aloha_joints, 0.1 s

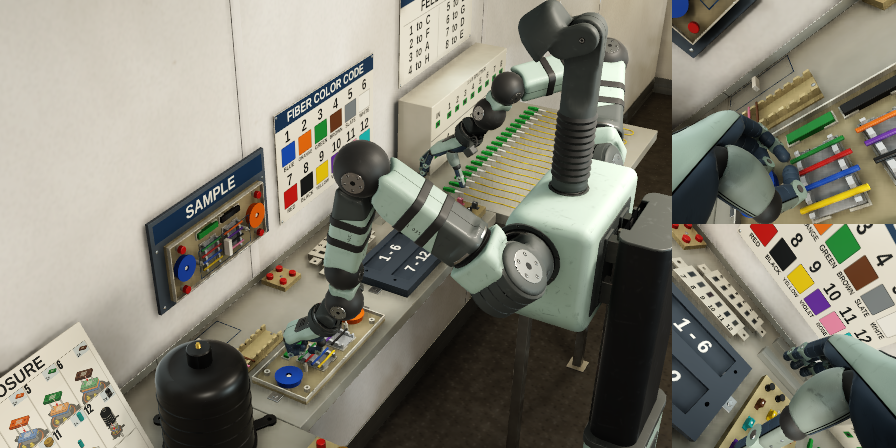R joints 160 63 30 135 58 10 -29, 428 -290 178, 0 1 -100, 100 0 0, 81, tips 13 -10 103, 18 89 104, 3 90 105, -11 90 102. L joints 133 13 -3 128 -1 33 6, 456 239 34, 2 -18 -98, -96 -28 3, 0, tips 15 -30 90, 15 -49 91, 6 -36 60, -9 -34 54. Torso joints 793. Base. Camera -364 1410 1194, 46 -72 -52, -85 -52 -2
[2.313, 0.219, -0.055, 2.237, -0.016, 0.570, 0.105, 0.01, 0.015, -0.030, 0.090, 0.015, -0.049, 0.091, 0.006, -0.036, 0.060, -0.009, -0.034, 0.054, 2.792, 1.107, 0.523, 2.353, 1.016, 0.169, -0.504, 1.00, 0.013, -0.010, 0.103, 0.018, 0.089, 0.104, 0.003, 0.090, 0.105, -0.011, 0.090, 0.102, 0.793, 0.000, 0.000, 0.000]

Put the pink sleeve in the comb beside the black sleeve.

[2.294, 0.102, 0.017, 2.109, 0.248, 0.373, 0.599, 0.00, 0.015, -0.030, 0.090, 0.016, -0.049, 0.091, 0.006, -0.036, 0.062, -0.009, -0.034, 0.055, 2.793, 1.106, 0.523, 2.354, 1.017, 0.168, -0.502, 1.00, 0.013, -0.010, 0.103, 0.018, 0.089, 0.104, 0.003, 0.090, 0.105, -0.011, 0.090, 0.102, 0.793, 0.000, 0.000, 0.000]
